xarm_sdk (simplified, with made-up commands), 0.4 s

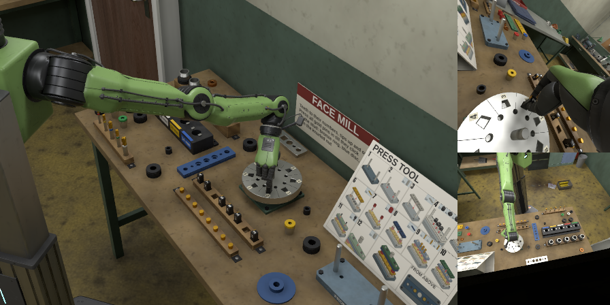R 371 -585 906, -4 1 -100, -100 -8 4, 4, tips 15 33 124, 16 59 125, 7 45 63, -10 43 56. Base. Camera -922 -883 2063, 74 25 -62, 31 -95 -1
arm.set_servo_cartesian([370.9, -584.5, 905.7, 177.5, 0.9, -85.3])
arm.set_gripper_position(34)
arm.move_thumb(15.3, 33.2, 123.8)
arm.move_index(15.7, 58.8, 125.4)
arm.move_middle(6.9, 45.2, 62.6)
arm.move_ring(-10.0, 42.9, 56.1)
base.move(0.0, 0.0, 0.0)

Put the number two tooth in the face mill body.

arm.set_servo_cartesian([370.1, -583.7, 895.6, 178.2, 0.5, -85.2])
arm.set_gripper_position(0)
arm.move_thumb(16.6, 46.6, 119.7)
arm.move_index(17.6, 45.6, 120.8)
arm.move_middle(6.9, 45.1, 63.3)
arm.move_ring(-9.9, 42.9, 56.0)
base.move(0.2, 0.0, 0.0)
